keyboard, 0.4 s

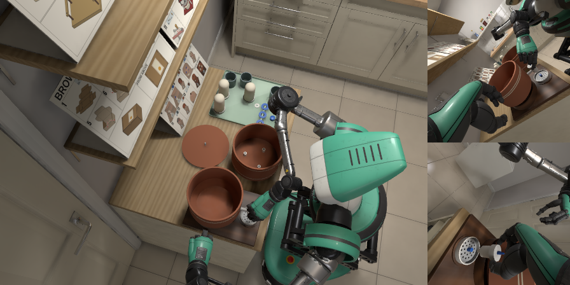R 147 1422 393, -43 87 25, -49 1 -87, 22, tips 15 20 124, 15 72 125, 7 43 67, -9 40 59, -22 39 53. L -40 1310 238, -11 95 29, -24 26 -94, 24, tips 15 -27 124, 24 -66 126, 7 -66 125, -10 -41 66, -22 -39 60. Base. Camera 1556, 0 90 43, 100 0 0

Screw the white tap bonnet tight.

R> d1 f1 w2 q37 l1 z3 index 0 1 0 middle 0 0 6 ring 0 0 2 little 1 0 2
